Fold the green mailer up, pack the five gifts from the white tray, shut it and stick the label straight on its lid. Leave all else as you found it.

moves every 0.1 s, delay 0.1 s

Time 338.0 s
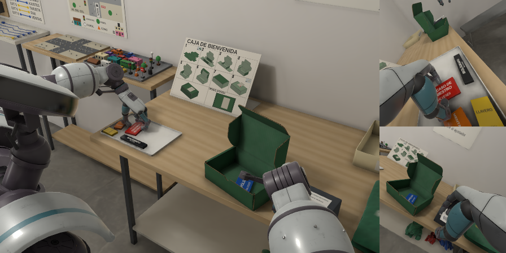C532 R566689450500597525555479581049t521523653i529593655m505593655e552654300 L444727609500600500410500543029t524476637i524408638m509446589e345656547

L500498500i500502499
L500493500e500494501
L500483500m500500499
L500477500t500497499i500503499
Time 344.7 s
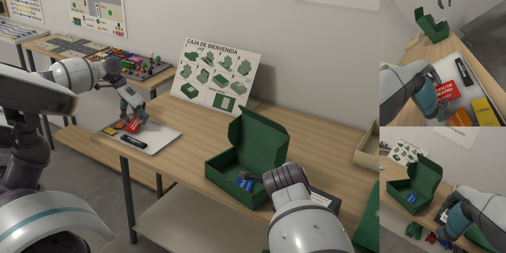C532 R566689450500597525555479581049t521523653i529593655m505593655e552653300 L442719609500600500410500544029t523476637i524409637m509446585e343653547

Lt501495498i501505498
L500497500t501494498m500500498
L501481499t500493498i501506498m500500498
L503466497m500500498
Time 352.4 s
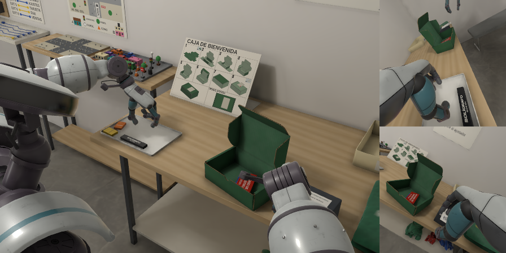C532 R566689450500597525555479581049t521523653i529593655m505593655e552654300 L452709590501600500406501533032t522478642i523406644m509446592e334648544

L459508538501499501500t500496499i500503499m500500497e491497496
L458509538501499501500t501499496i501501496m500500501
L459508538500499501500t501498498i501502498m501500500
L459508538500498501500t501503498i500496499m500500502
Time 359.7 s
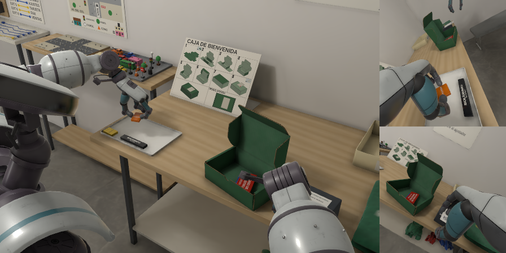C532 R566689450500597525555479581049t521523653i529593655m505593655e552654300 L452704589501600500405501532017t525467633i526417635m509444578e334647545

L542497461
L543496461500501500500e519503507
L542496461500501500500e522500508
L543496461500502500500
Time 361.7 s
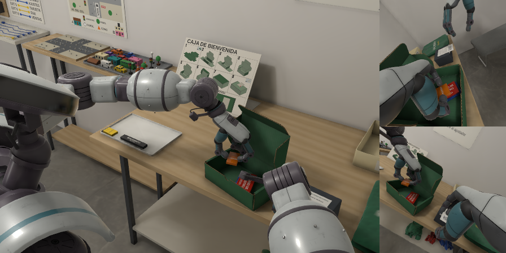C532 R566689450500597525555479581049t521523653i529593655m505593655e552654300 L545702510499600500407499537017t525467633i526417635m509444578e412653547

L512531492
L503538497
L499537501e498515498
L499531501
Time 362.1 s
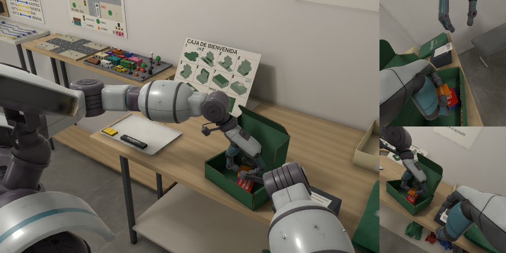C532 R566689450500597525555479581049t521523653i529593655m505593655e552654300 L548716507499600500407499537017t525467633i526417635m509444578e415660545

L500523501
L500520499
L500511500
hold
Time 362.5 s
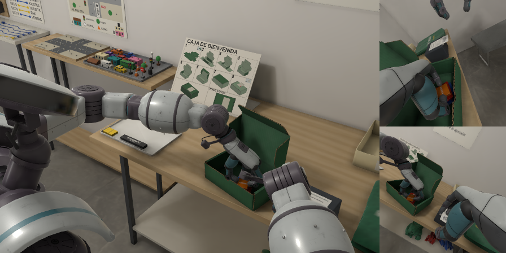C532 R566689450500597525555479581049t521523653i529593655m505593655e552654300 L548723508500600500407500537017t525468633i526417634m509444578e415663545

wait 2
L500503500t500494498i501505499
L499502500t500498500i500502500
L499501500t500501500i500499500
L500497501
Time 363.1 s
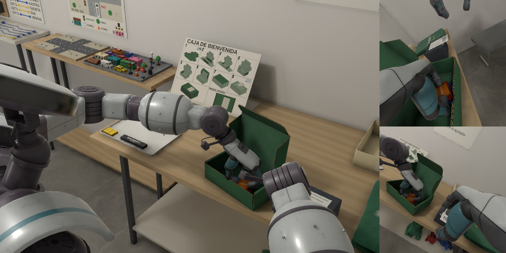C532 R566689450500597525555479581049t521523653i529593655m505593655e552654300 L548723508500600500407500537017t525468634i526417635m509444578e415663545

L500478501t500502500i500498500
L500457500t500502500i500497500m500501502e501478504
L497446501t500505500i499494500m500501507e497472506
L492452505t500505500e493476506
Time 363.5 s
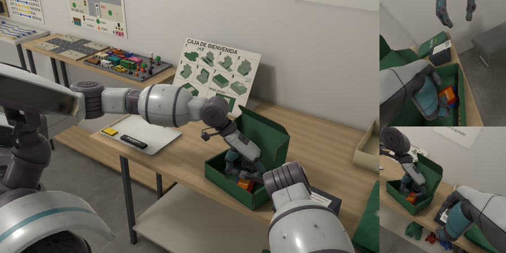C532 R566689450500597525555479581049t521523653i529593655m505593655e552654300 L548709508500600500407500537021t525471633i526413635m509445581e415656546

L479469514i499496500m500500507
L467484523m500500507
L457496530m500500507
L454498532m500501505e452498508
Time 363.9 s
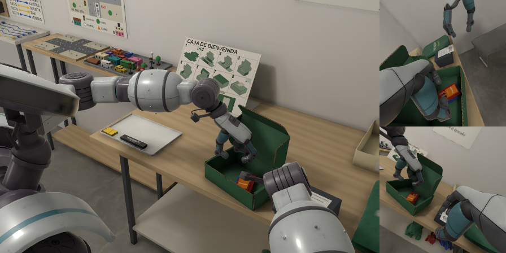C532 R566689450500597525555479581049t521523653i529593655m505593655e552654300 L536700516500600500407500537027t524474633i525410635m509445590e402653550

L453500531e452496506
L455499531m500500501e453496504
L455501531e453498502
L455501532500497501500e453497500
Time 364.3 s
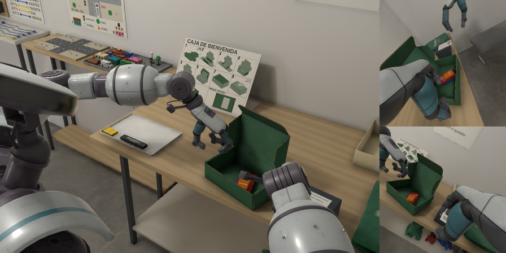C532 R566689450500597525555479581049t521523653i529593655m505593655e552654300 L517699530501600500407500537027t524474633i525410635m508446593e381651552

L454503532500493501500e452496498
L455505532499490501500e451496496
L455507532499486500500e452495494
L456507533500484500500t500501500i500499501
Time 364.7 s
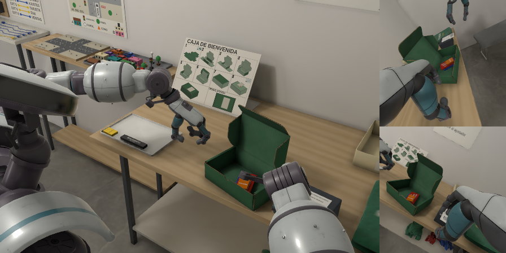C532 R566689450500597525555479581049t521523653i529593655m505593655e552654300 L496702546500600500402501520027t524474633i525410635m508445593e361650551

L456507533500483500500
L457507533500482501500i500499500
L456508533500482501500
L456508533500482500500
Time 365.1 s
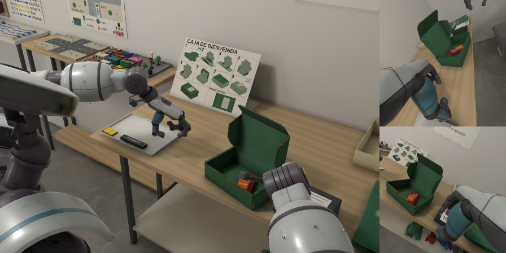C532 R566689450500597525555479581049t521523653i529593655m505593655e552654300 L478705560500600500400500495028t524475633i525409635m508445593e342648547

L456507533500483500500e461490485
L456507533501483500500t500501500i500499500e465489485
L457507533501482500500e468489485
L456509533500482501500e471493485
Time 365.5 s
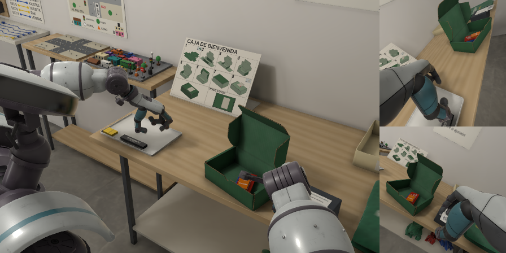C532 R566689450500597525555479581049t521523653i529593655m505593655e552654300 L460708574500600500405500469029t524476633i525408635m508445593e326644541

L456507533500482501500
L456508533500483501500i500499501
L457507533501483500500
L456508533501482500500t499501501
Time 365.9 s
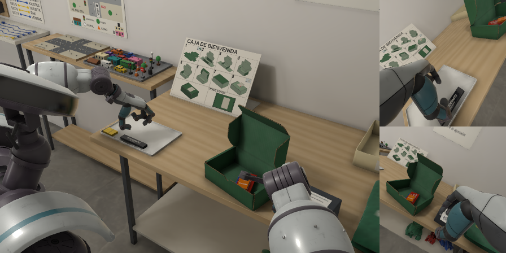C532 R566689450500597525555479581049t521523653i529593655m505593655e552654300 L442711589500600500416500446030t524476633i525407636m508445593e315641535

L456507533501482500500
L456507533500482500500i499500501
L456508533500483501500
L459508531501484501500
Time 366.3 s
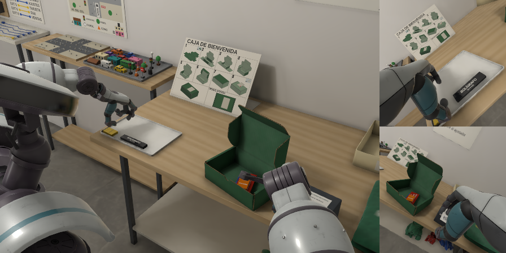C532 R566689450500597525555479581049t521523653i529593655m505593655e552654300 L426714601500600499430500429031t524477634i524407637m508445593e307638530

L474504520501489500500
hold
L500500500
hold
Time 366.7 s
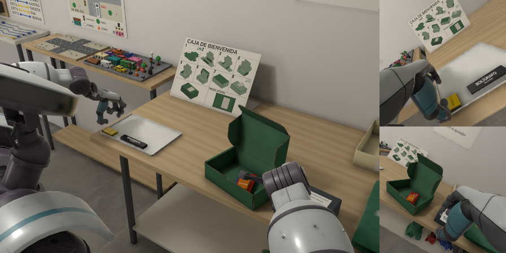C532 R566689450500597525555479581049t521523653i529593655m505593655e552654300 L419715607501600500437500422031t523477634i524407637m508445593e305637529

hold
hold
L500516498
L500531497
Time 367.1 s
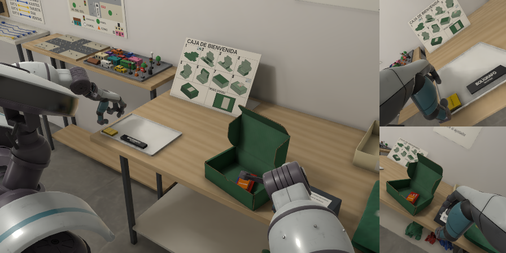C532 R566689450500597525555479581049t521523653i529593655m505593655e552654300 L419719606500600500437500422031t523477634i524407637m508445593e306638529

L500532498
L500520500
L501508499
L500503499
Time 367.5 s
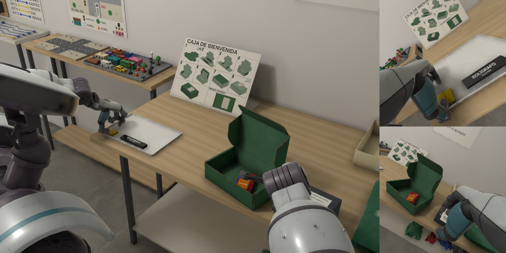C532 R566689450500597525555479581049t521523653i529593655m505593655e552654300 L419726606500600500437500422031t523477634i524407637m508445593e307639530

Lt501500501
Lt501501501
hold
L502502503t501501502
L505502506
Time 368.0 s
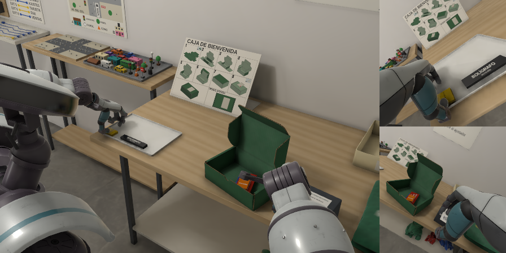C532 R566689450500597525555479581049t521523653i529593655m505593655e552654300 L419726606500600500437500422031t524477634i524407637m508445593e307639530

L506502508
L506502509t501501501
L506503508
L506503507
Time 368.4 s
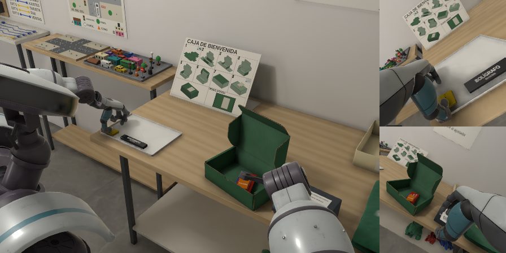C532 R566689450500597525555479581049t521523653i529593655m505593655e552654300 L422726609500600500437500422031t524477635i524407637m508445593e310641532

L504502505
hold
Lt500500501
hold
L499502500
L497499498
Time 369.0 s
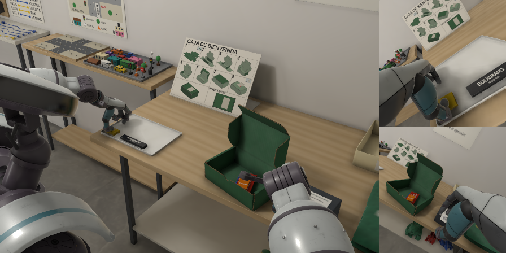C532 R566689450500597525555479581049t521523653i529593655m505593655e552654300 L423725610500600500437500422031t524477635i524407637m508445593e311641533

L494496495t499500500
L490496490
L487498486500499500500
L490504489
